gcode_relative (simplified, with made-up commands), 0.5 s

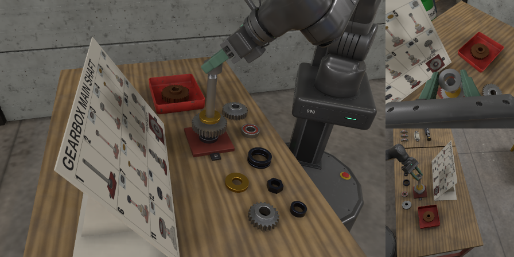R 515 -347 228, -11 -70 -71, -99 16 0, 41. Base. Camera 1137 -200 537, -75 -23 -61, -31 95 2

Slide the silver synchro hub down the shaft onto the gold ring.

G91 G1 X-0.1 Y0.0 Z-67.5 A-0.4 B0.2 C0.0 S30.8
